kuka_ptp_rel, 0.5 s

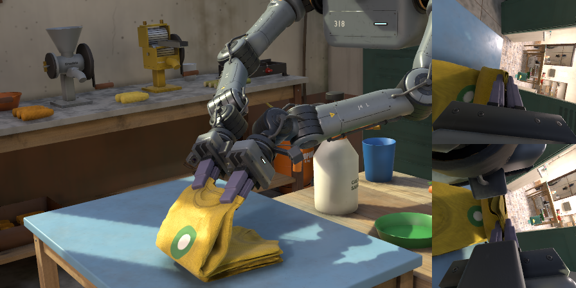R joints 59 3 -77 48 -4 -21 -3, 764 78 931, 80 41 -44, 53 -13 84, 8. L joints 44 12 -47 58 18 -47 -61, 791 192 932, 84 22 -50, 53 -13 84, 9. Torso joints 453. Base. Camera 1586 1045 1337, -65 -72 -24, -73 68 -6

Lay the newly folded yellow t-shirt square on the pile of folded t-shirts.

R: PTP_REL {A1 -2.79, A2 0.89, A3 -1.89, A4 3.37, A5 4.06, A6 -1.95, A7 -1.42}
R: GRIP(5.1)
L: PTP_REL {A1 -4.09, A2 2.67, A3 -1.30, A4 4.61, A5 2.78, A6 0.86, A7 0.51}
L: GRIP(4.0)
